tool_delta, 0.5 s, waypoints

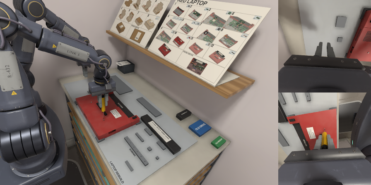R -128 468 579, 0 100 0, -84 0 -54, 16. L -322 516 943, 0 100 0, 58 0 -81, 15. Base. Camera 620, 5 55 83, 100 -10 0

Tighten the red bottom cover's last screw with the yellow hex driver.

R498498499499500365484 L500500500500500500500 B500500500
